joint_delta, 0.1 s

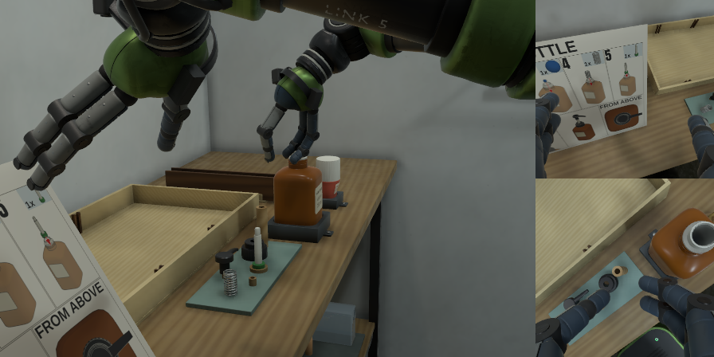R joints 25 2 91 45 -70 89, 552 -355 964, 32 -10 -94, -60 -79 -12, 29, tips 0 -24 146, 12 23 147, -12 23 147. L joints 6 4 103 52 -91 54, 593 144 1076, 62 -23 -75, -38 -93 -3, 126, tips 0 75 145, 12 -74 147, -12 -74 147. Torso joints 816. Base. Camera 314 616 1188, 25 -93 -26, -97 -26 -3

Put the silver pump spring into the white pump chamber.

R425487482517517450501t500500500i500500500m500500500 L500500499500500500500 B500500500
